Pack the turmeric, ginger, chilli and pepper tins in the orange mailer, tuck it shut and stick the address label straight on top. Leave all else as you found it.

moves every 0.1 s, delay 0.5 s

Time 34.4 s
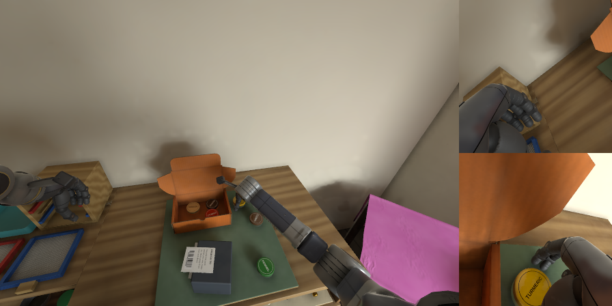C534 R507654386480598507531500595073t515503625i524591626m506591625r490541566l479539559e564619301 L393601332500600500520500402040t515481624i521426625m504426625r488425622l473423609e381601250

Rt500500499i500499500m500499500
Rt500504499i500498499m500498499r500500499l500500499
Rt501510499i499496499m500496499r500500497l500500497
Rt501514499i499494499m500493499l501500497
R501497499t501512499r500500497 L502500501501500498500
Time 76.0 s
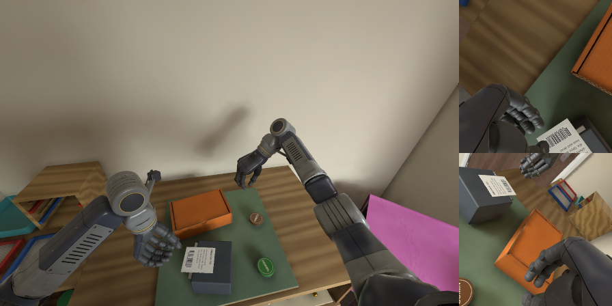C534 R515620377495600503408497462013t515533624i524560625m506561625r490540567l479539559e563591320 L458624317564577499577436497018t515469624i521436625m504436625r488435622l473433609e395602273

hold
R500500498
hold
hold
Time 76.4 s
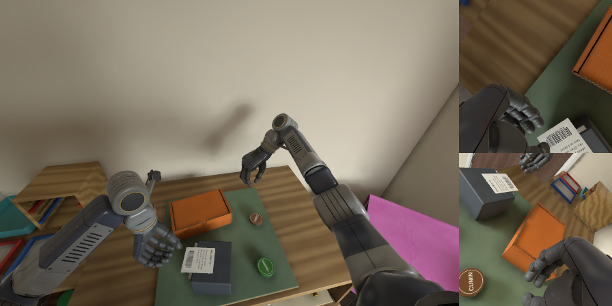C534 R519619379499600500407500463013t515533624i524560625m506561625r490540567l479539559e562587321 L458624317564577498577436498020t515470624i521435626m504435625r488435622l473433609e394602273

L501511499e496500496
L502522499e492498493
L502525499500501500500e491496493
L503522499e492495495
L504518499e494492499
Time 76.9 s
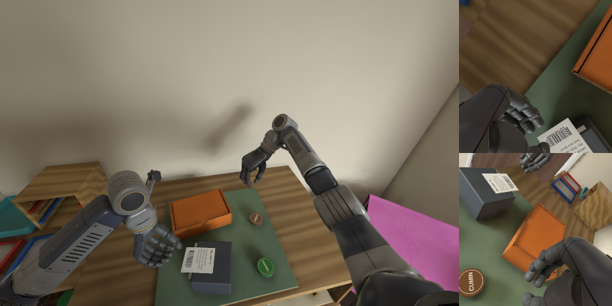C534 R519619379500600500407500463013t515533624i524560625m506561625r490540567l479539559e562587321 L458624317564577498577436498020t515470624i521435626m504435625r488435622l473433609e394602273

L506513499e495491502
L507508498e499495504
L509504498e503499505
L511501499e505502506
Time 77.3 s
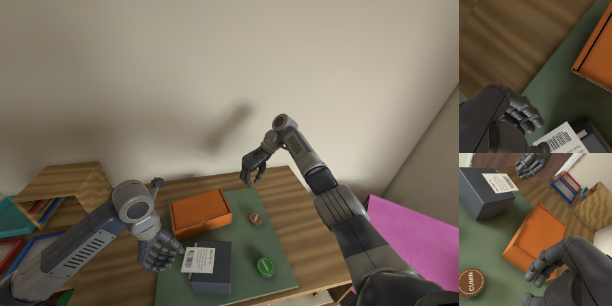C534 R519619379499600500407500463013t515533624i524560625m506561625r490540567l479539559e562587321 L459631317564577497577436497020t515470624i521435626m504435625r488435622l473433609e392601271

L510500499e506501507
L506500499e503500504
hold
hold
